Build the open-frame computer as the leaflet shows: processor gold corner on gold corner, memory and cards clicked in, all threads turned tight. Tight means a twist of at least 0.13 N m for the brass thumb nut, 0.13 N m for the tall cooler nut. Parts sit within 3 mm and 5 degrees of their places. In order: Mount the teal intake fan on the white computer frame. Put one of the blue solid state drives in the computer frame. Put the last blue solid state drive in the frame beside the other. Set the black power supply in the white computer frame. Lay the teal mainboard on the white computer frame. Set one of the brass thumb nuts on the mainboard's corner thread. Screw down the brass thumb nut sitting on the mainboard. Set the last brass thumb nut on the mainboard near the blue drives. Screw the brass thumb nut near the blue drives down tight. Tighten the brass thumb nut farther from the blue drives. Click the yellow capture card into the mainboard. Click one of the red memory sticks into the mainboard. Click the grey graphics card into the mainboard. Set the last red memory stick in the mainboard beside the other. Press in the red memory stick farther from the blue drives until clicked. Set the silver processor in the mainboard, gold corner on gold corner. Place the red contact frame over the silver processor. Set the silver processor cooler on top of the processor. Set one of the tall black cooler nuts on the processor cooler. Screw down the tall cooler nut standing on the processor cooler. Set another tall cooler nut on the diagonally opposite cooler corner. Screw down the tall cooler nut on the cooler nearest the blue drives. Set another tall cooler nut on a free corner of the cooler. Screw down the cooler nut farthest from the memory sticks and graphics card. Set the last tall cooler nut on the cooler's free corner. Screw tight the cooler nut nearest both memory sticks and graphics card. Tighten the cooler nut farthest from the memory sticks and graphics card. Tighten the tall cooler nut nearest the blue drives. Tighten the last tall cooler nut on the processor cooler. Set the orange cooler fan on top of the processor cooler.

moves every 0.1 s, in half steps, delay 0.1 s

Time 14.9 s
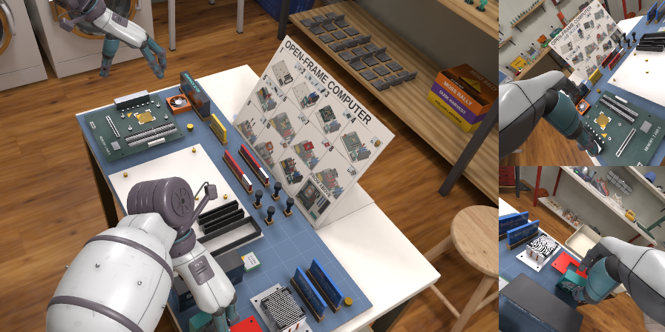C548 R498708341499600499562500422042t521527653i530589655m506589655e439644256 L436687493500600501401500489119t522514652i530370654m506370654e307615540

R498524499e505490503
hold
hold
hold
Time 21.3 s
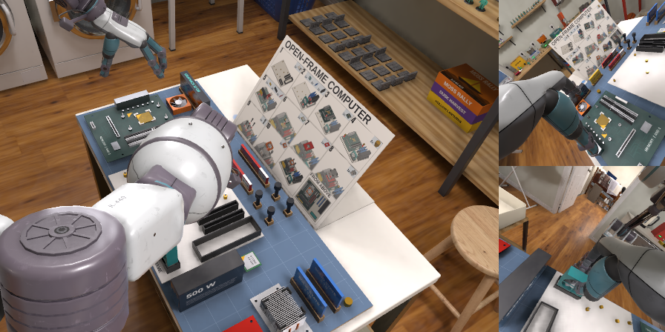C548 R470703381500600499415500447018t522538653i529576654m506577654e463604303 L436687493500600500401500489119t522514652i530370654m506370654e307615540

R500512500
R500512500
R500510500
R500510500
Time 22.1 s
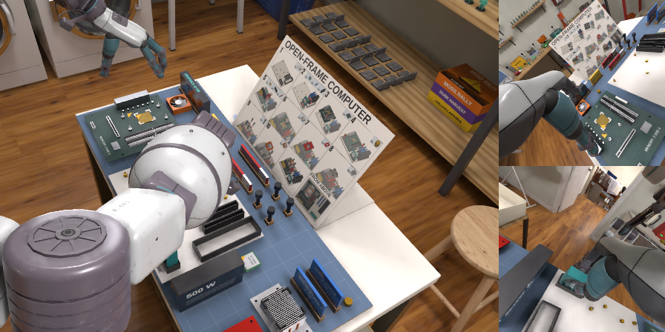C548 R470708381500600499415500448018t522538653i529576654m506577654e464607304 L436687493500600500401500489119t522514652i530370654m506370654e307615540

R500506500
R500504500
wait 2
Rt502520494i500486496m500493498
Rt500502500i500499500m500499500
Rt500499500i500501500m500501500
hold
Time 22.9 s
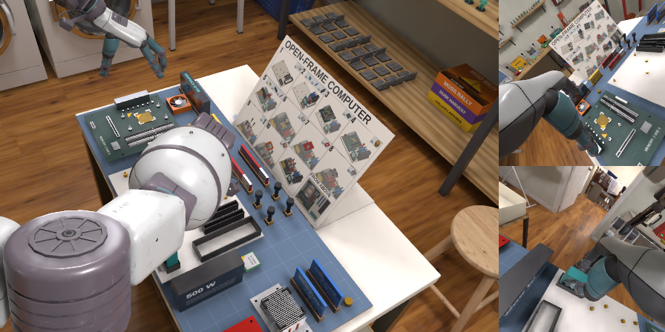C548 R470709381500600499415500448021t521536653i529577655m506578655e464607304 L436687493500600500401500489119t522514652i530370654m506370654e307615540

Rt500500499i500501499m500501499
Rt500500499i500501500m500501500
Rt500496500i500504500m500505500
Rt500493500i500509500m500509500
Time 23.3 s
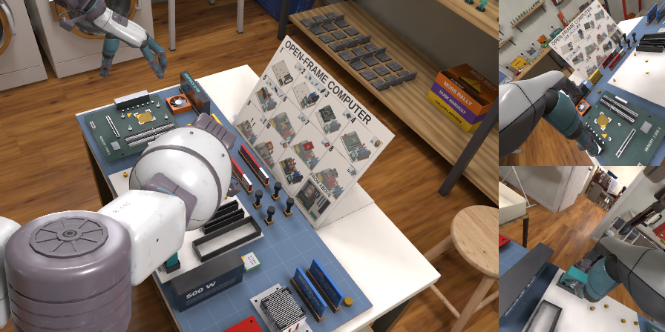C548 R470709381500600499415500448024t521535652i529579654m506579654e464608304 L436687493500600500401500489119t522514652i530370654m506370654e307615540

Ri500507500m500507500
Rt500497500m500503500
Ri501500500
Rt500501501
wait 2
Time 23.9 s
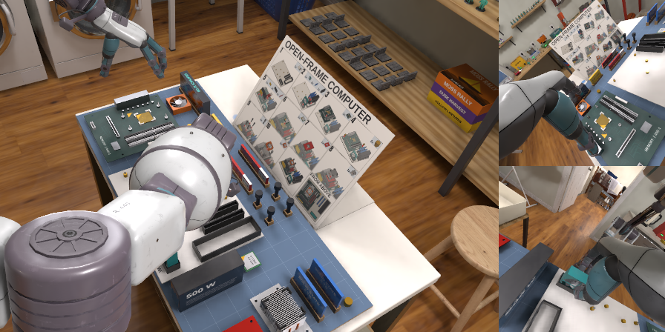C548 R470709381500600499415500447037t521529653i530586654m506586654e464608304 L436687493500600500401500489119t522514652i530370654m506370654e307615540

hold
R500486500t500503500i500497500m500497500
R502470499500498500500t500506500i500494500m500494500
R508448498500492500500i500496500m500495500e498468499
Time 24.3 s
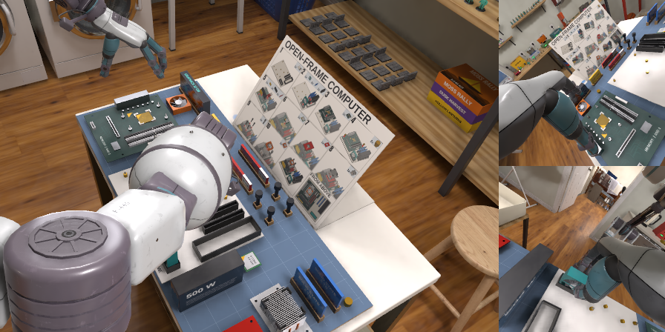C548 R471706381500600499415500447031t521532654i530584655m506584654e464606303 L436687493500600500401500489119t522514652i530370654m506370654e307615540

R519438494500480500500t500505500i500495500m500495500e497460503
R538452493500462500500t500505500i500495500m500495500
R553476489498444501500t500501500i500498500m500499500
R563492488498434501500t500508498i500496499m500498499
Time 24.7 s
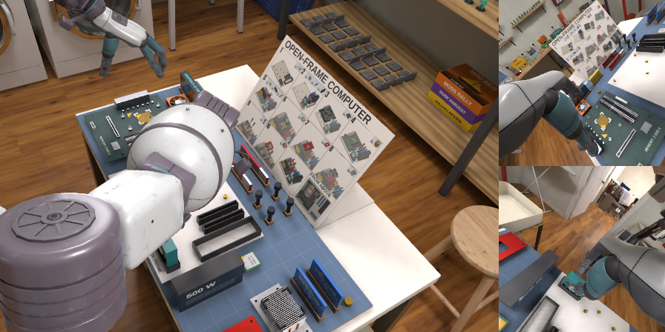C548 R476697379500600500427500431020t522538654i530578655m506578654e463600304 L435687492500600501401500489119t522514652i530370654m506370654e307615540

R569496488500430500500t500501500i500499500m500499500e503482524
R571498486499430498500t500506499i500497500m500498500
R568496484499428496500t501509497i500494498m500497499
R567494487499428496500t500498500i499500500m500499500
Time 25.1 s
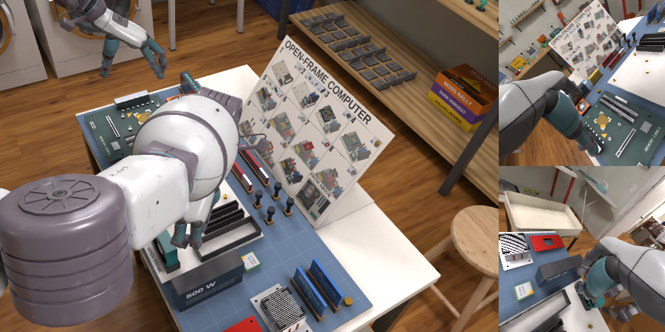C548 R492695376499600500476500403011t522544652i530575654m506576654e464597308 L436687493500600500401500489119t522514652i530370654m506370654e307615540

R567498487499428498500i500502501m500500501e496480493
R569500486499428498500t499493502e493474483
R571498486499428496500
R569498486501428496500
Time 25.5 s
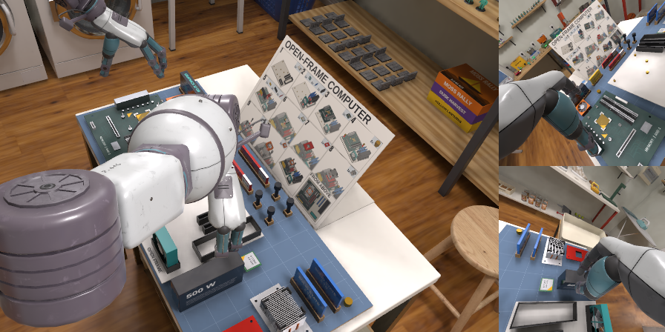C548 R507695374499600499528499404017t521539653i530577655m506576655e462592305 L436687493500600500401500489119t522514652i530370654m506370654e307615540

R568496484501428498500
R568496484501428498500e486504437
R568496484501428498500e483516428
R568500484501428498500
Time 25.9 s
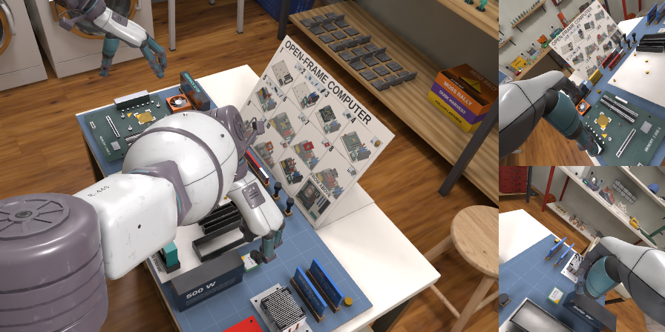C548 R520694371499600498568500426017t521539653i530577655m506576655e461592297 L436687493500600500401500489119t522514652i530370654m506370654e307615540

R571498486503428497500
R566502485504428499500
R569496486503428497500e478522433
R570494484503428497500e480534437
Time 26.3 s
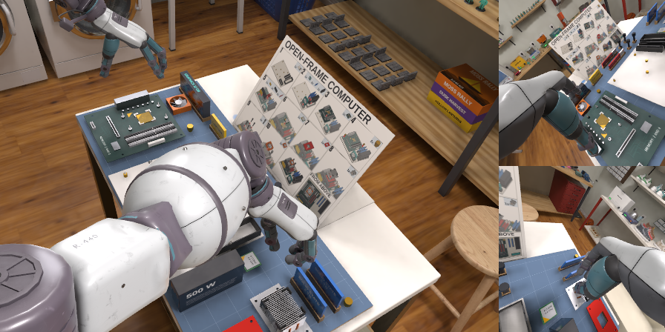C548 R534694369499600498595501470017t521539653i530577655m506576655e457594285 L436687493500600500401500489119t522514652i530370654m506370654e307614539

R568498482504430499500
R566494485504434499500
R561498486504438499500
R557502488504442499500
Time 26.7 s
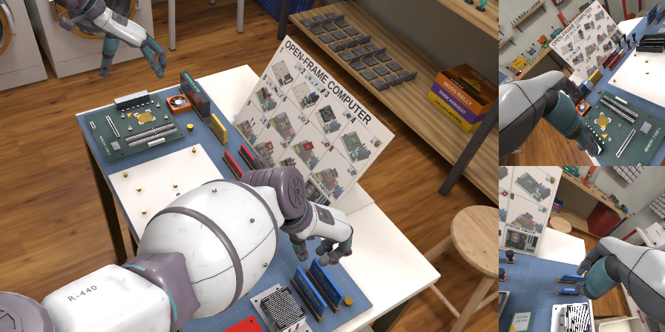C548 R550693366498600498597502525017t521539653i530577655m506576655e455600276 L436687492500600501401500489119t522514652i530370654m506370654e307615540

R553506489503448497500
R539526491503462497500
R524550495504478499500e508528514
R510560497e508526514
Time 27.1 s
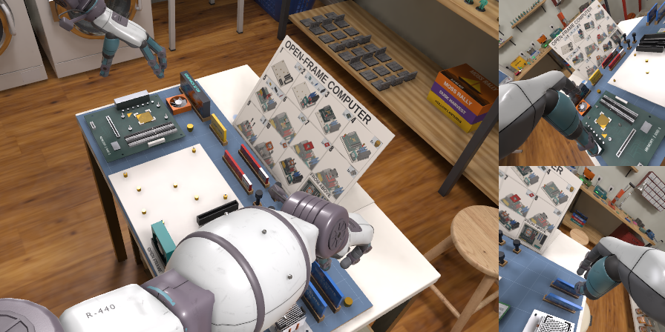C548 R557696364499600498586501550017t521539653i530577655m506576655e456604277 L436687493500600501401500489119t522514652i530370654m506370654e307615540

R504548499e504522507
R500528500
R498512501499500498500
hold
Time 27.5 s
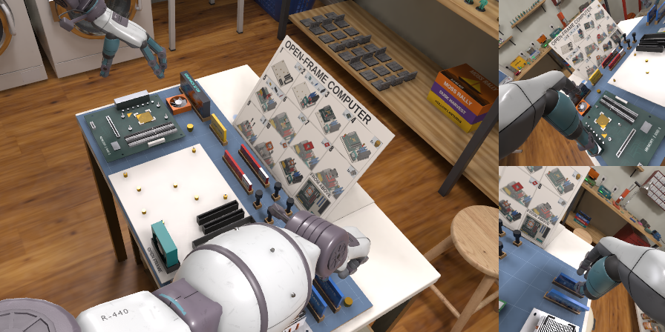C548 R558705364500600499585501552017t521539653i530577655m506576655e457608279 L436687493500600500401500489119t522514652i530370654m506370654e307615540

hold
hold
R500502500
R500512500500498500500
R500526500
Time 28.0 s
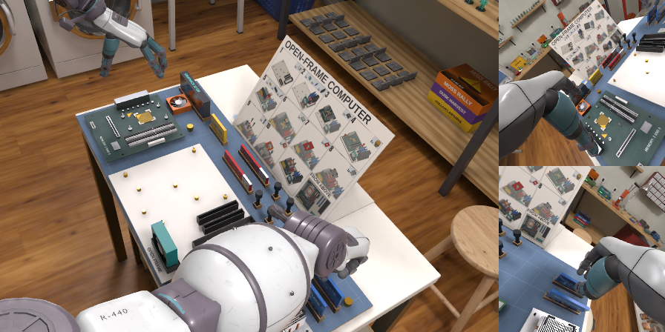C548 R558705364500600499585501552017t521539653i530577655m506576655e457608279 L436687493500600500401500489119t522514652i530370654m506370654e307615540

R501534502
R501532502
R500520500
hold
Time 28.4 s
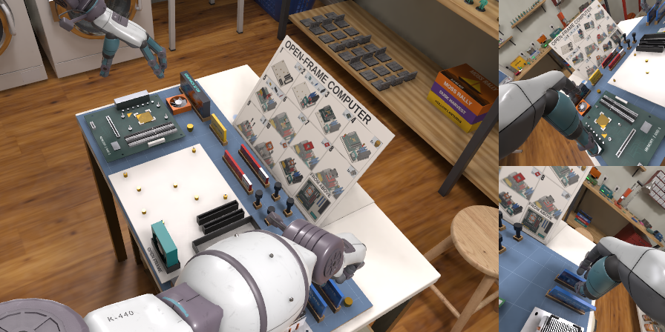C548 R558712364500600499585501553017t521539653i530577655m506576655e458612280 L436687493500600500401500489119t522514652i530370654m506370654e307615540

hold
hold
R500500500t500502500i500497500m500498500
Rt500505500i500494500m500494500
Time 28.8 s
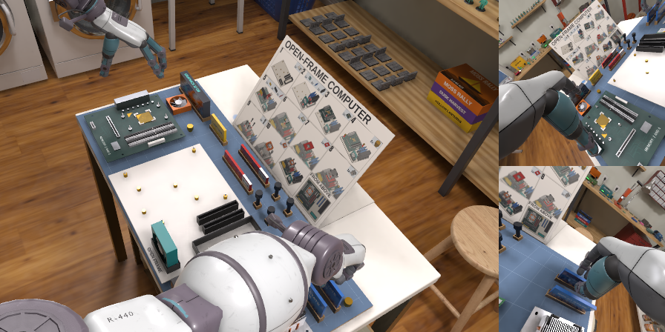C548 R558712364500600499585501553016t521539653i530576655m506576655e457612280 L436687493500600500401500489119t522514652i530370654m506370654e307615540

Rt500505500i500494500
Rt500505500i500494500m500494500
Rt500504500i500493500m500494500
Rt500502500m500494500
